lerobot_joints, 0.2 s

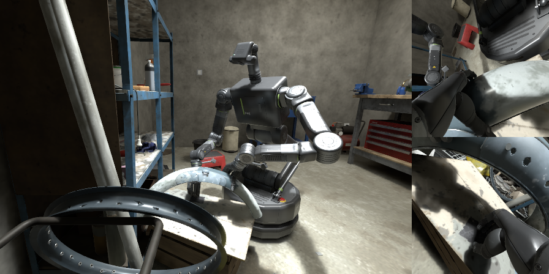R joints 18 19 -17 100 -149 51 153, 461 -152 311, 0 0 -100, 76 65 0, 31, tips 15 24 124, 21 70 125, 4 70 125, -12 70 122, -28 72 109. L joints 72 40 -81 109 -101 54 93, 427 45 423, 32 -21 -92, 73 68 9, 96, tips 15 30 112, 21 -122 113, 4 -124 114, -12 -124 110, -29 -120 90. Torso joints 29. Camera 1162 565 869, -71 -67 -22, -69 72 2
{"right_j1.pos": 17.6, "right_j2.pos": 19.4, "right_j3.pos": -17.1, "right_j4.pos": 100.4, "right_j5.pos": -148.6, "right_j6.pos": 51.1, "right_j7.pos": 152.9, "right_grip.pos": 32, "right_thumb_x.pos": 14.9, "right_thumb_y.pos": 24.0, "right_thumb_z.pos": 124.3, "right_index_x.pos": 20.8, "right_index_y.pos": 69.9, "right_index_z.pos": 125.4, "right_middle_x.pos": 4.0, "right_middle_y.pos": 70.0, "right_middle_z.pos": 125.2, "right_ring_x.pos": -12.2, "right_ring_y.pos": 70.2, "right_ring_z.pos": 121.8, "right_little_x.pos": -27.8, "right_little_y.pos": 72.4, "right_little_z.pos": 109.0, "left_j1.pos": 72.1, "left_j2.pos": 40.0, "left_j3.pos": -81.0, "left_j4.pos": 108.7, "left_j5.pos": -101.1, "left_j6.pos": 54.0, "left_j7.pos": 92.8, "left_grip.pos": 100, "left_thumb_x.pos": 15.1, "left_thumb_y.pos": 29.7, "left_thumb_z.pos": 112.5, "left_index_x.pos": 20.8, "left_index_y.pos": -122.4, "left_index_z.pos": 113.1, "left_middle_x.pos": 4.1, "left_middle_y.pos": -123.6, "left_middle_z.pos": 114.0, "left_ring_x.pos": -12.3, "left_ring_y.pos": -124.1, "left_ring_z.pos": 110.5, "left_little_x.pos": -29.2, "left_little_y.pos": -119.9, "left_little_z.pos": 89.5, "t1.pos": 29.3}

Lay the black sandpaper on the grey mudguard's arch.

{"right_j1.pos": 18.8, "right_j2.pos": 18.0, "right_j3.pos": -17.8, "right_j4.pos": 97.6, "right_j5.pos": -149.1, "right_j6.pos": 49.8, "right_j7.pos": 152.2, "right_grip.pos": 32, "right_thumb_x.pos": 15.1, "right_thumb_y.pos": 23.9, "right_thumb_z.pos": 124.3, "right_index_x.pos": 20.7, "right_index_y.pos": 70.0, "right_index_z.pos": 125.3, "right_middle_x.pos": 4.3, "right_middle_y.pos": 70.3, "right_middle_z.pos": 124.9, "right_ring_x.pos": -12.3, "right_ring_y.pos": 70.2, "right_ring_z.pos": 121.8, "right_little_x.pos": -27.7, "right_little_y.pos": 72.3, "right_little_z.pos": 109.0, "left_j1.pos": 72.1, "left_j2.pos": 40.0, "left_j3.pos": -81.0, "left_j4.pos": 108.7, "left_j5.pos": -101.1, "left_j6.pos": 54.0, "left_j7.pos": 92.8, "left_grip.pos": 100, "left_thumb_x.pos": 15.3, "left_thumb_y.pos": 30.2, "left_thumb_z.pos": 112.6, "left_index_x.pos": 20.7, "left_index_y.pos": -122.3, "left_index_z.pos": 113.0, "left_middle_x.pos": 4.1, "left_middle_y.pos": -122.9, "left_middle_z.pos": 113.8, "left_ring_x.pos": -12.4, "left_ring_y.pos": -124.0, "left_ring_z.pos": 110.6, "left_little_x.pos": -29.2, "left_little_y.pos": -120.0, "left_little_z.pos": 89.9, "t1.pos": 29.3}
